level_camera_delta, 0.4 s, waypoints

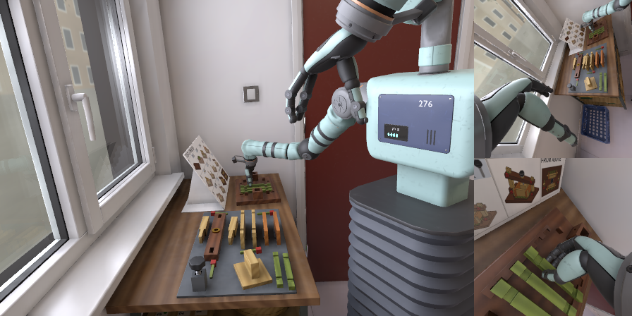R 25 515 1356, 1 95 -31, 2 31 95, 11, tips 11 26 105, 20 50 104, 4 50 102. L 123 63 418, 0 100 0, 72 0 -70, 81, tips 13 10 103, 18 -89 104, 3 -90 105. Base. Camera 557, -2 27 96, 100 8 0

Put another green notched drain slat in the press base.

R500500502503500502489t502512497i499495498m499495498 L500500500 B500500500
